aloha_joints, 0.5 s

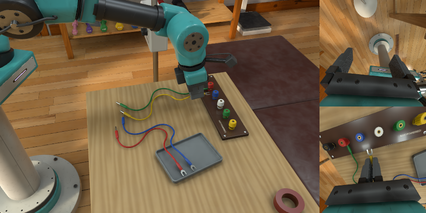R joints -21 71 47 -22 60 9, 836 27 54, 18 7 -98, 37 -93 0, 5. L joints -8 15 131 -31 41 33, 456 271 137, 0 0 -100, 0 -100 0, 94. Camera 876 -585 562, -17 71 -68, 97 23 -1
[-0.139, 0.262, 2.286, -0.541, 0.719, 0.572, 1.00, -0.375, 1.240, 0.818, -0.377, 1.040, 0.151, 0.06]

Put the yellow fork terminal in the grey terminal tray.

[-0.139, 0.262, 2.286, -0.541, 0.719, 0.573, 1.00, -0.295, 1.255, 0.664, -0.392, 1.221, 0.394, 0.00]
